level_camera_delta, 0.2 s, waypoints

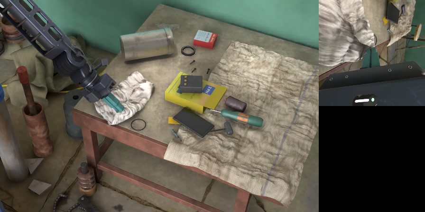R -128 1184 1076, 66 71 -24, 67 -71 -24, 2. Camera 1246, 0 74 68, 100 0 0

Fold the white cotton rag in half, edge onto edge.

R496495501500500500499
